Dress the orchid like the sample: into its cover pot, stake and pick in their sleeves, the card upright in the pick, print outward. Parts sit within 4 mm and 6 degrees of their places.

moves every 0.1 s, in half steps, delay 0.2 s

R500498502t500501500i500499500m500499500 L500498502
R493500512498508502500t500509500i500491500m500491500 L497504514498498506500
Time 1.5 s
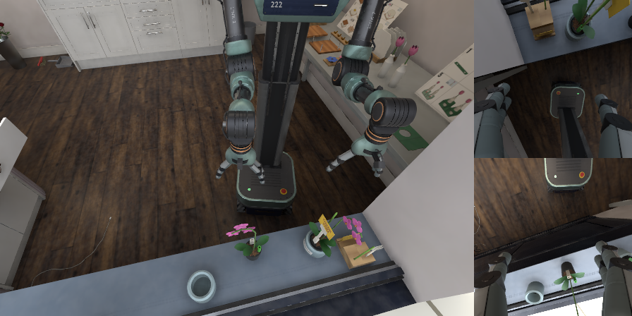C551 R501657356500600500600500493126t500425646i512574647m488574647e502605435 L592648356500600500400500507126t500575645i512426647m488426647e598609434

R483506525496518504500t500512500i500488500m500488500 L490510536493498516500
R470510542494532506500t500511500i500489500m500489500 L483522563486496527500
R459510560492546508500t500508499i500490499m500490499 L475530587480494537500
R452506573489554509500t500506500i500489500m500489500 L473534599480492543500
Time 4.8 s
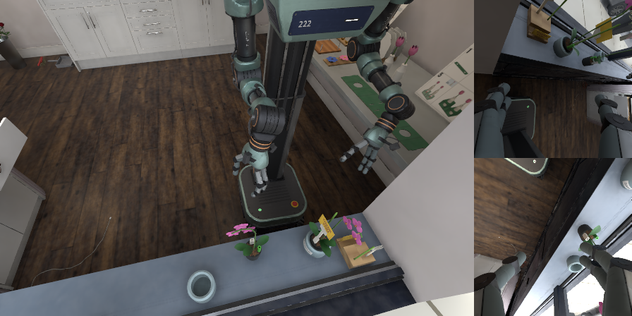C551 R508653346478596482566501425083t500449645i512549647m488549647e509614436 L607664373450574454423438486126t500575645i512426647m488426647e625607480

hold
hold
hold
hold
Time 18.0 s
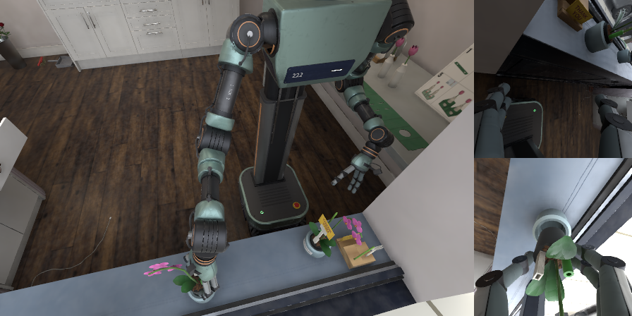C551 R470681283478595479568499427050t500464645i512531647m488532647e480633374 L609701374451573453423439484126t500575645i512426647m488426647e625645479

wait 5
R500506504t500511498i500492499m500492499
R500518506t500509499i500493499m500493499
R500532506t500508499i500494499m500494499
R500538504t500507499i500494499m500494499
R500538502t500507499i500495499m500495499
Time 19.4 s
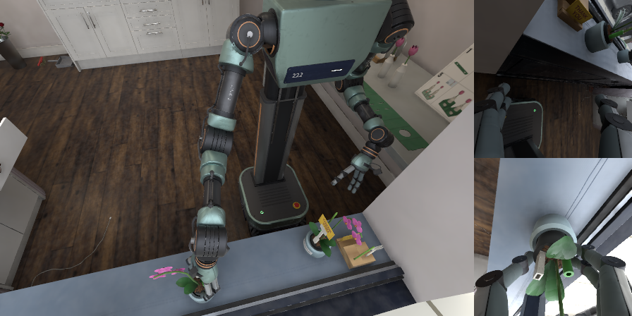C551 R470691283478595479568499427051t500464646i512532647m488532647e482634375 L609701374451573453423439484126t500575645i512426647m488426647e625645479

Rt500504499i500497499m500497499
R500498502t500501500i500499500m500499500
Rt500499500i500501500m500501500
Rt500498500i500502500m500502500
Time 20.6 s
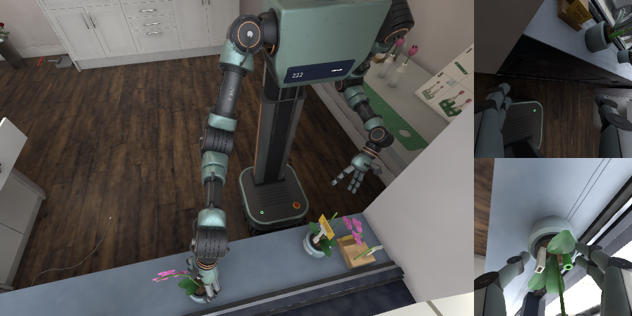C551 R470694283478595479568499427070t500455646i512543647m488543647e482634375 L609701374451573453423439484126t500575645i512426647m488426647e625645479

hold
hold
hold
R500496502
hold
R498496502
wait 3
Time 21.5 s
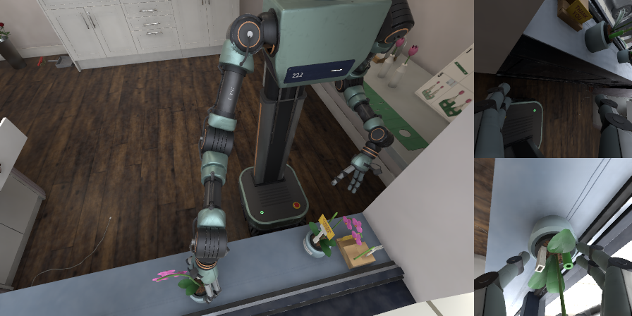C551 R469694283478595479568499427071t500455646i512544646m488544647e482634375 L609701374451573453423439484126t500575645i512426647m488426647e625645479

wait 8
R504474504 L501482490488498501500t500496500i500504500m500504500
R508450508 L503464476472494504500t500488500i500512500m500512500
R519424517500496500500 L510440466456488506500t500488500i500512500m500512500
R535410528500490500500 L520422459446480505500t500490500i500511500m500511500
R556416537500478500500 L540414462444472503500t500493500i500511500m500511500
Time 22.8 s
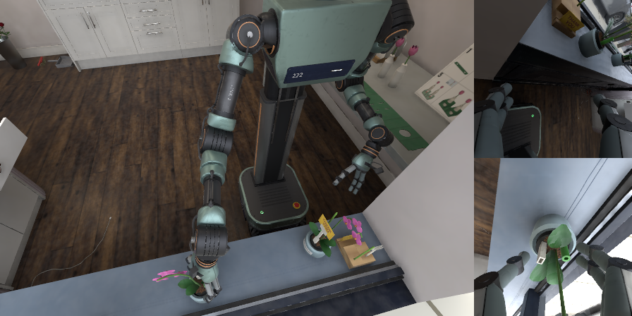C551 R470689283478595479568499427071t500455646i512544646m488544647e481634375 L609697371451568445424436489122t500570646i512431647m488431647e626644481

R570432542500466500500 L556414471446464501500t500495500i500511500m500511500
R570446538502464500500 L577420484454456495500t500495500i500511500m500511500
R558456531502470500500 L586432495464452492500t500494499i500511498m500511498
R537472520500482500500 L572454504476460493500t500492500i500511494m500511494
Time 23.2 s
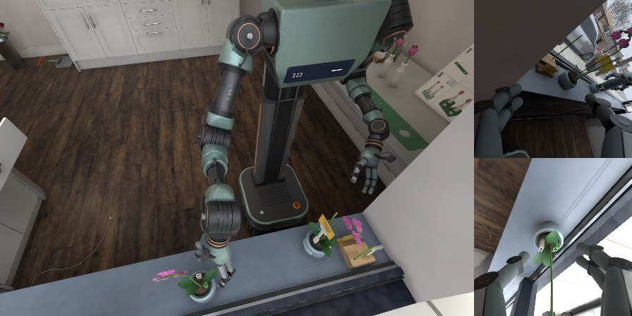C551 R481672290482595476578499438071t500455646i512544646m488544647e480637380 L617679362463539415426432501095t500558646i512446647m488446647e630639488

R517484511500490500500 L552474509486472495500t500492499i500512488m500512488
R510490507500494500500 L540480510490478495500t500491498i500512486m500512486
R510492505500496500500 L538482510492478494500t500491495i500511490m500511490
R510492507500496500500 L538482510494478494500t500491492i500511495m500511495
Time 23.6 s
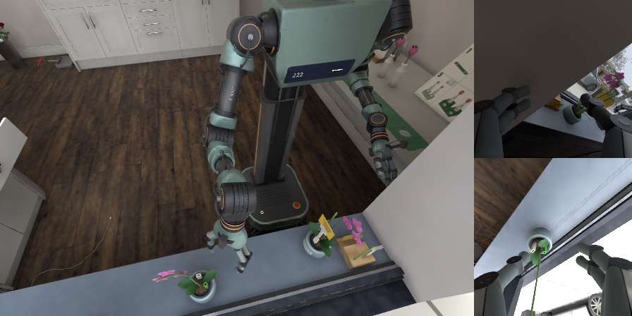C551 R490666295485595473587500451071t500455646i512544646m488544647e482639382 L633669361490523403424435492072t500550646i512461641m488461641e633634495

R508492506500496500500 L549474519490474491500t500490488i500510498m500510498
L572460532485462489500t500489488i500513499m500513499
L589454549483452487500t500491493i500505500m500505500
L593456559487448489500t500493497i500505500m500505500
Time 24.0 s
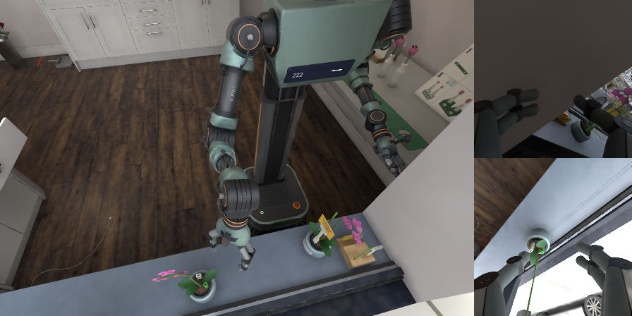C551 R492664295486595473589500454071t500455646i512544646m488544647e483639382 L642664364508518402423438483046t500538637i512475631m488475631e633632497

L590472569494448492500t500494499i500504500m500504500
L588486579502446494500t500495500
L581500587510446497500t500492500
L573510592518446497500
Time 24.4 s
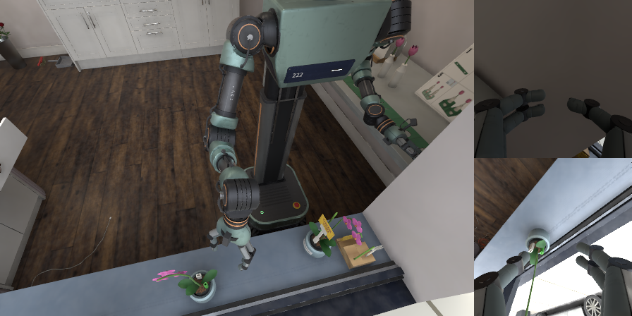C551 R492664295486595473589500454071t500455646i512544646m488544647e483639382 L662656375542508410428442461028t500527629i512483631m488483631e637625503

L563518600524448499500t500494500
L553524601528452502500t500495500
L541524594528458502500t500500499i500501499m500501499
L526520578524466503500t500498498i500503499m500503499
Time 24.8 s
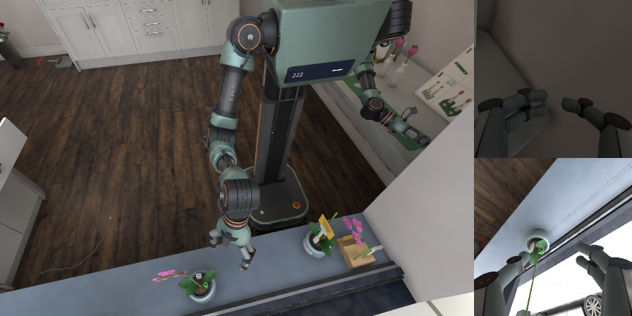C551 R492664295486595473589500454071t500455646i512544646m488544647e483639382 L679658395573516433448450431018t500520630i512485631m488485631e640619508

L513512549516478503500t500499500i500500501m500500501
L505506522i500499501m500499501
Lt500499501
L500500502502500500500i500499500m500499500
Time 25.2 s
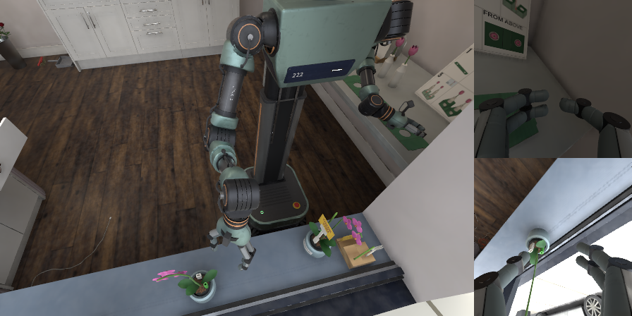C551 R492664295486595473589500454071t500455646i512544646m488544647e483639382 L686662411586526456467463413014t500517629i512486630m488486630e641616510

hold
L500498502500500500500
B500499498
B498496491
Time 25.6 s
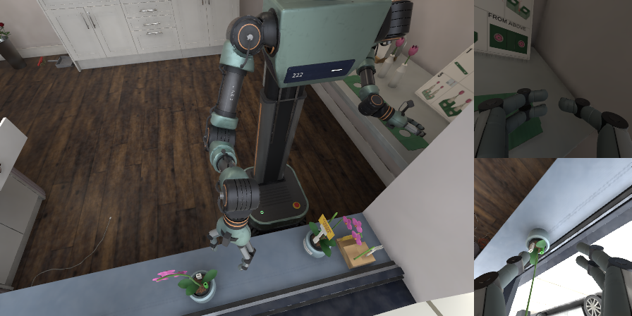C551 R492664295486595473589500454071t500455646i512544646m488544647e483639382 L686663412586527458468464412014t500516629i512485631m488485631e641616510

B496492480
B493488469
B491484459
B489480450
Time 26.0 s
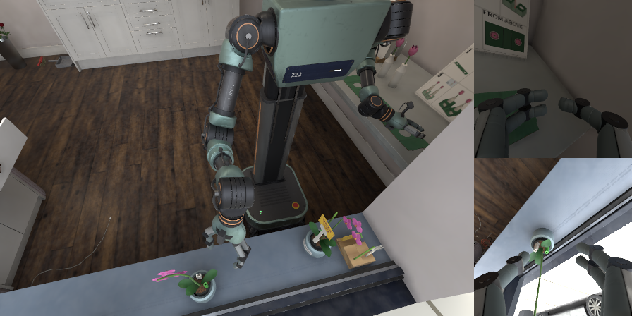C551 R487664298485595473587500451071t500455646i512544646m488544647e480639385 L684663409585527455466464413014t500516629i512485631m488485631e641615508

B487478444
B485475436
B484473430
B483471423
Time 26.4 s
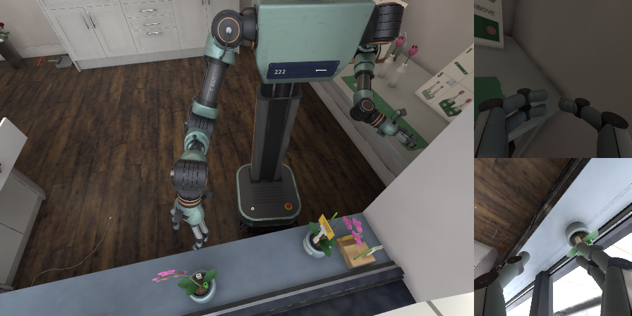C551 R457664313482595476580500440071t500455646i512544646m488544647e463639400 L668663395578527443454464419014t500516629i512485631m488485631e639615499

B482471422
B481469419
B481469419
B482470421
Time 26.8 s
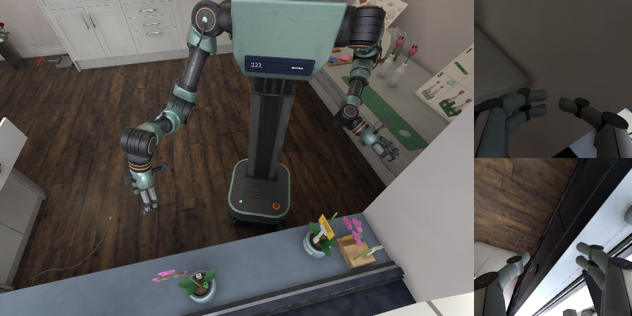C551 R416664343477595480564500424071t500455646i512544646m488544647e441639427 L640663377564527428437464431014t500516629i512485631m488485631e635615485

R504496500500500500500 B482470420
B483472427
B484473430
R502498502 L502500502 B486476438
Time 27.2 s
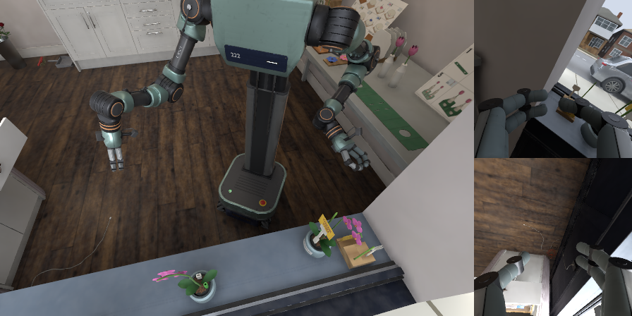C551 R380664386473595486545499411071t500455646i512544646m488544647e425639462 L606662366545527415423464448014t500516629i512485631m488485631e627616472

B488479446
B490482453
B492485462
B494489471
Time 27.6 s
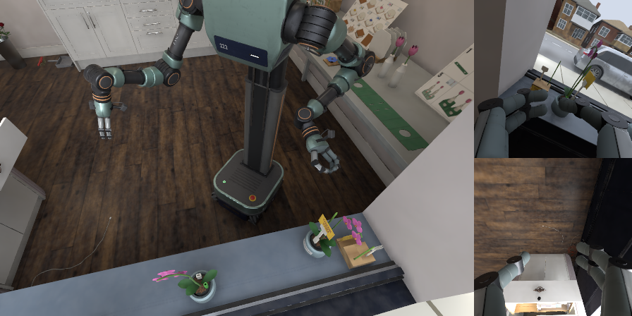C551 R360664426471595491527499404071t500455646i512544646m488544647e418639491 L577663363528527408414464464014t500516629i512485631m488485631e618616463

B496493483
B498497492
hold
hold
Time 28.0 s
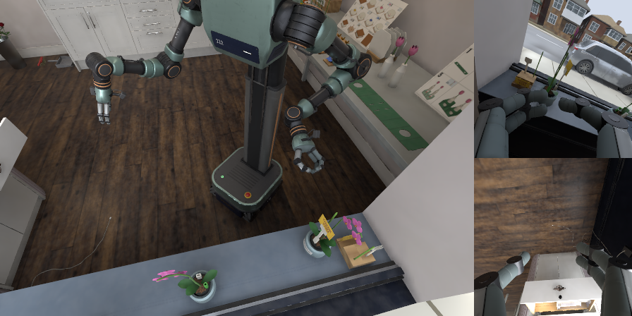C551 R353664446471595494518499402071t500455646i512544646m488544647e417639505 L564663364519527406411464471014t500516629i512485631m488485631e614616459

hold
hold
hold
L515506487498498494500
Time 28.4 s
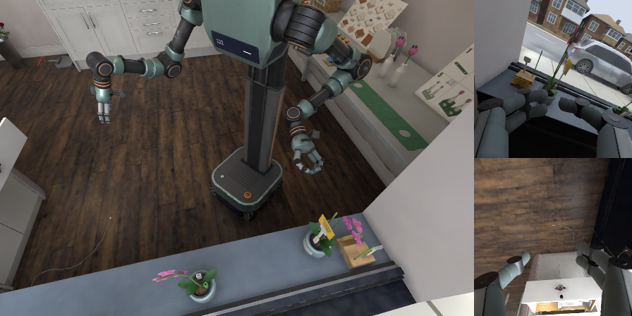C551 R353664446470595494518500402071t500455646i512544646m488544647e417639506 L564663363519527406411464472014t500516629i512485631m488485631e614616459

L532514468495496486500
L549524447491494477500
L562530433490494471500
L570532426490492469500
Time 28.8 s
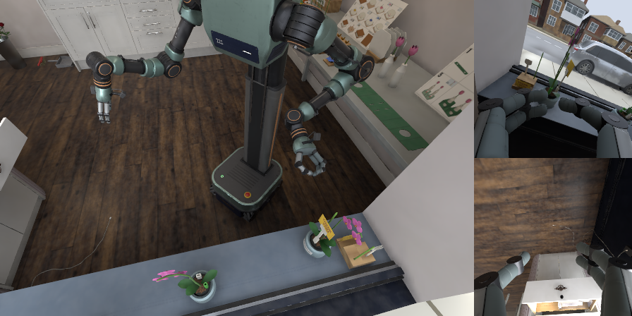C551 R353664446471595494518499402071t500455646i512544646m488544647e417639506 L567664360521524405410468471014t500516629i512485631m488485631e615616454

L568532428490490469500
L564530423492490471500
L559530419491490473500
L549528413493488480500
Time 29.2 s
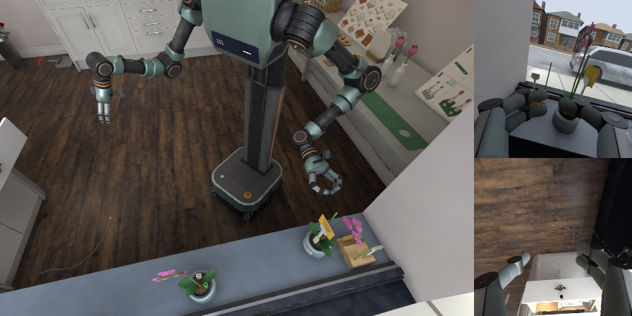C551 R353664446470595494518500402071t500455646i512544646m488544647e417639506 L581671344530511405406485468014t500516629i512485631m488485631e615619439

L535526412497488486500
L520520419498488492500
L512514429500488496500
L505510448500492498500
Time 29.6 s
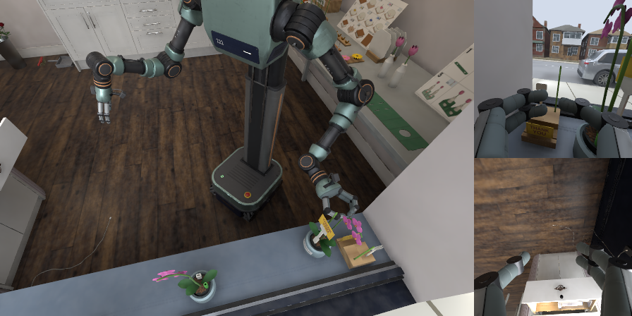C551 R353664446470595494518500402071t500455646i512544646m488544647e417639506 L591677326539501408408498461014t500516629i512485631m488485631e608627428

L502506464500494500500
L501502482
hold
hold
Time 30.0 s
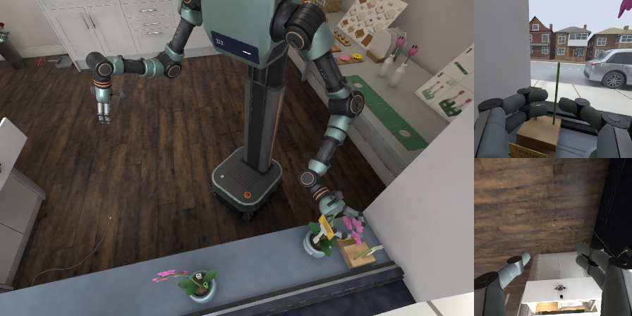C551 R353664446470595494518500402071t500455646i512544646m488544647e417639506 L593680313545499411411500455014t500516629i512485631m488485631e600633421

hold
hold
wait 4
L505498488
L512500471
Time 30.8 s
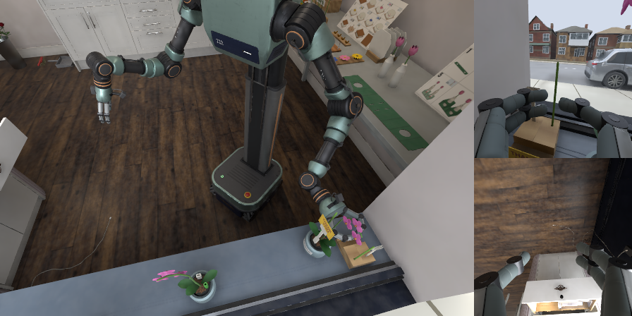C551 R353664446470595494518500402071t500455646i512544646m488544647e417639506 L593680312545500411411500455014t500516629i512485631m488485631e600634420

L516500459
L516500459500502500500
L516498467
L513498477
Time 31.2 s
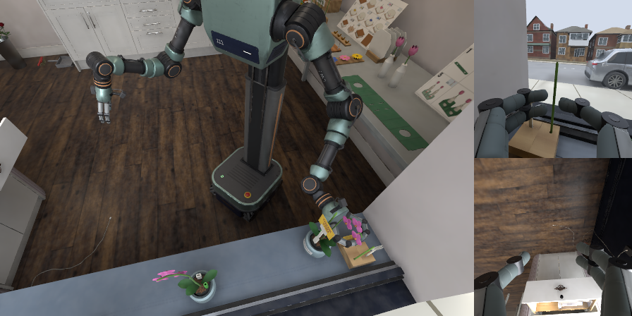C551 R353664446470595494518499402071t500455646i512544646m488544647e417639506 L595680307545500411411500455014t500516629i512485631m488485631e598634417

L507496488
hold
L500498502
hold
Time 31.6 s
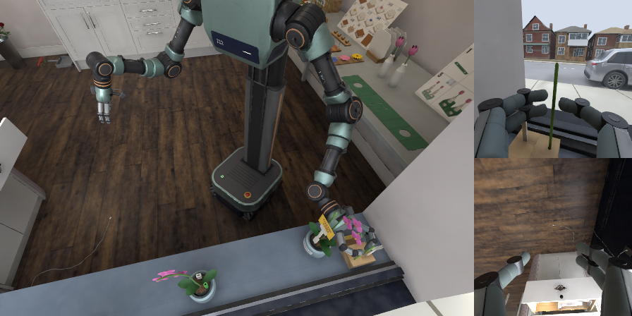C551 R353664446470595494518500402071t500455646i512544646m488544647e417639506 L597680301544500410410500456014t500516629i512485631m488485631e596634413

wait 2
Lt500496500i500504500m500504500
Lt500495500i500505500m500505500
Lt500495500i500505500m500505500
L500500502t500496500i500505500m500505500
Lt500497500i500505500m500505500
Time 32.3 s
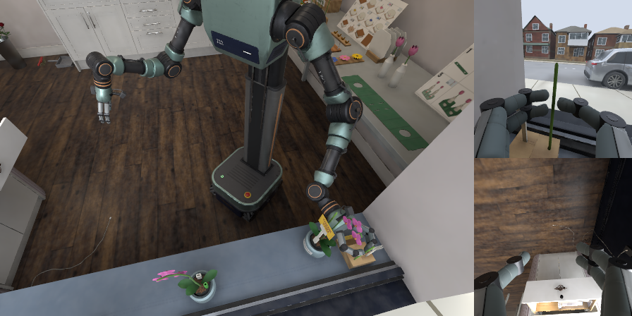C551 R353664446470595494518500402071t500455646i512544646m488544647e417639506 L597680301544500410410500456009t500513629i512488631m488488631e596634413

Lt500497500i500505500m500505500
L502496502t500496500i500504500m500504500
L502486502t500500499i500501499m500501499
L500476502t500498498i500502498m500502498
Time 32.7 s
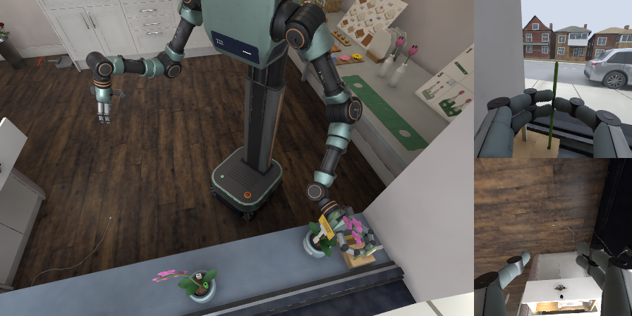C551 R353664446470595494518500402071t500455646i512544646m488544647e417639506 L597680301544500410410500456000t500509630i512493631m488493631e596634413

L500464502t500497497m500503498
L500456502i500503498
L500456500
L500464502
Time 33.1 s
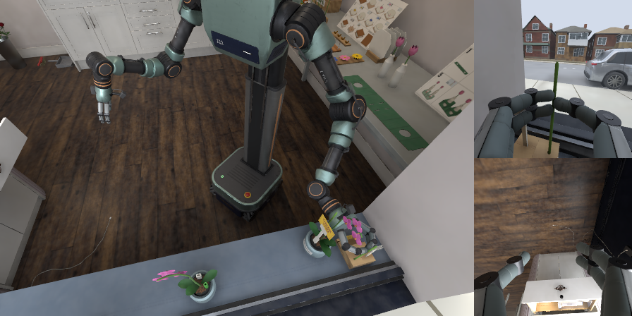C551 R353664446470595494518500402071t500455646i512544646m488544647e417639506 L597676301544500410410500456000t500509630i512494631m488493631e600631413

L500478502m500503498
hold
L500498502
hold
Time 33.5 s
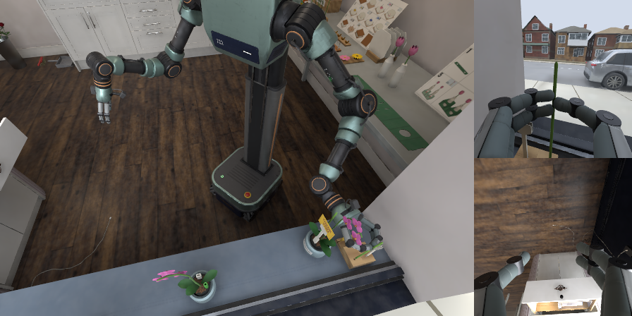C551 R353664446470595494518500402071t500455646i512544646m488544647e417639506 L597669301544500410410500456000t500509630i512493631m488494631e605626411

L500496506
L497488522
L492478544
L486464569
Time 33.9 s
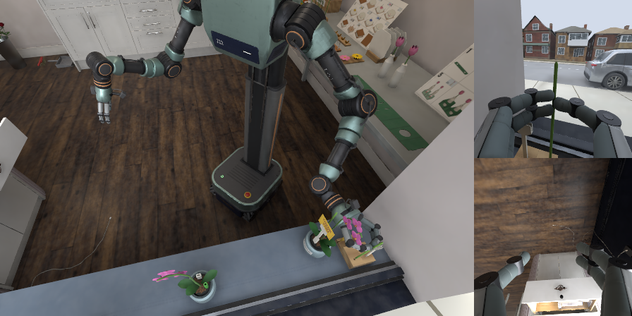C551 R353664446470595494518500402071t500455646i512544646m488544647e417639506 L597669301544500410410500456000t500510630i512494631m488494631e605626411

L481454591
L477450597
L471450595
L453452582498504500500
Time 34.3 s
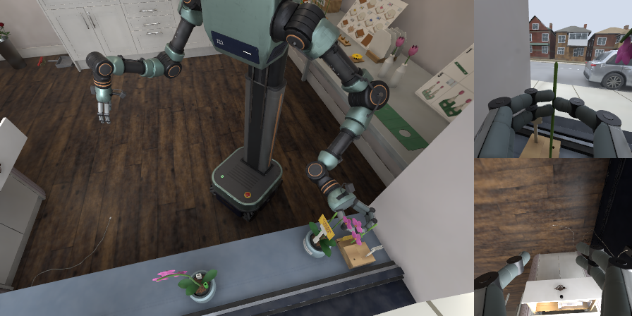C551 R353664446470595494518500402071t500455646i512544646m488544647e417639506 L594663314544500410410500456000t500510630i512494631m488494631e613617414

L434456566498508500500
L416464537498512500500
L403472511498516500500
L396478492498518500500
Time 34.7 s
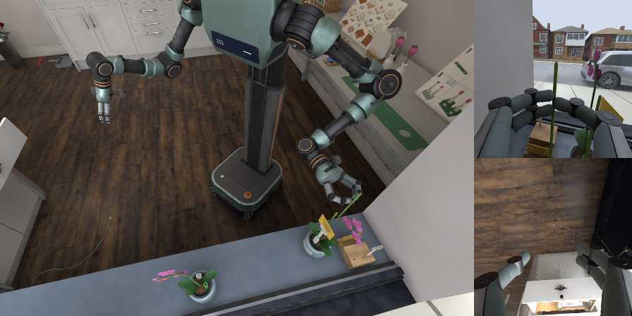C551 R353664446470595494518500402071t500455646i512544646m488544647e417639506 L584653332541500409409500459000t500510630i512494631m488494631e619611418

L395484482500520500500
L397488476500520500500
L395488476498522500500
L395488478498522500500
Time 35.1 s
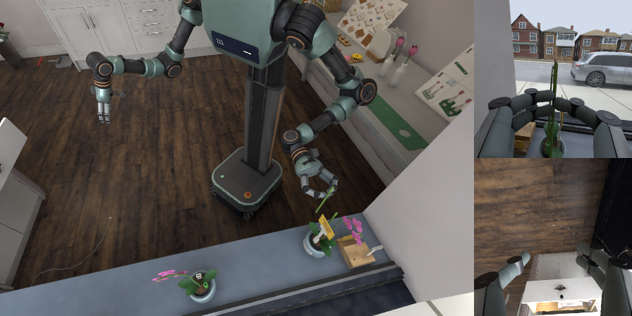C551 R353664446470595494518500402071t500455646i512544646m488544647e417639506 L563649332530500405405500470000t500510630i512494631m488494631e609627430

L395486478500520500500
L395488476500520500500
L395488476500522500500
L397488476500522500500
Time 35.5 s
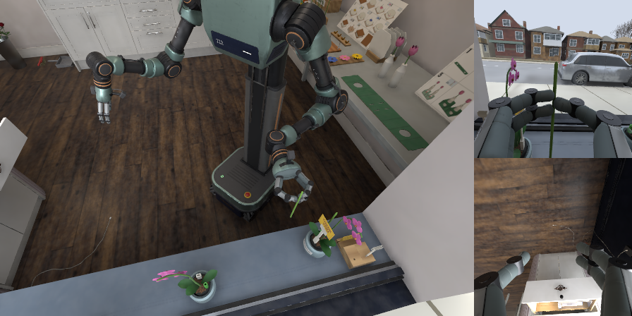C551 R353664446470595494518500402071t500455646i512544646m488544647e417639506 L540646327517499401401500483000t500510630i512494631m488494631e590642436

L397488476500520500500
L395488476500520500500
L395488478500520500500
L397488478500522500500t500496497i500502499
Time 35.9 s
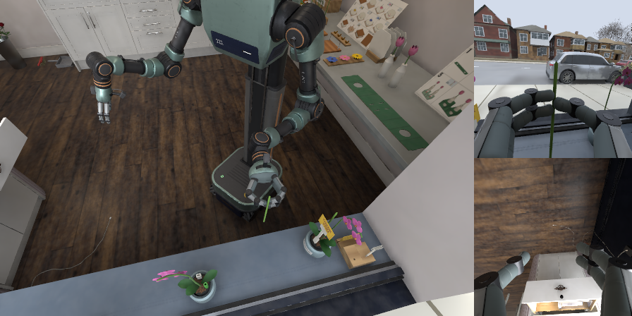C551 R353664446470595494518500402071t500455646i512544646m488544647e417639506 L517644321503499400400500497000t500510630i512494631m488494631e571650437

L399490476500522500500
L397488474500520500500
L399490470502520500500
L410500459502520500500
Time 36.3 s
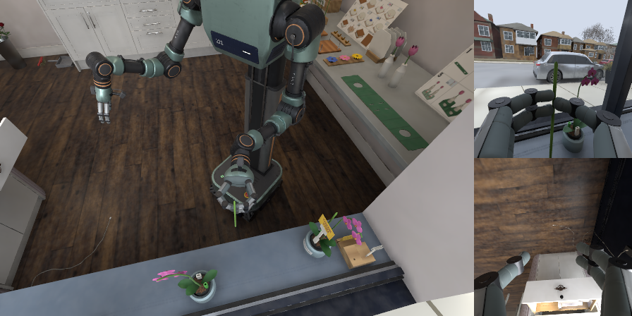C551 R353664446470595494518499402071t500455646i512544646m488544647e417639506 L494641317488499401401500512000t500509630i512493631m488494631e553652434

L423512442500518502500
L452530421500512502500
L485544409500508500500
L509552406
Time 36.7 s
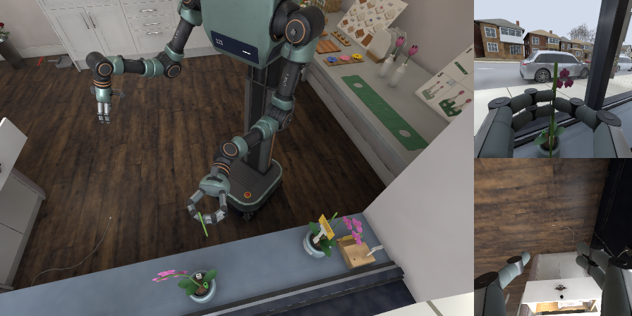C551 R353664446471595494518499402071t500455646i512544646m488544647e417639506 L473641308475499403403500525000t500509630i512493631m488493631e539651425

L521550411
L520540429
L515528451
L509514476
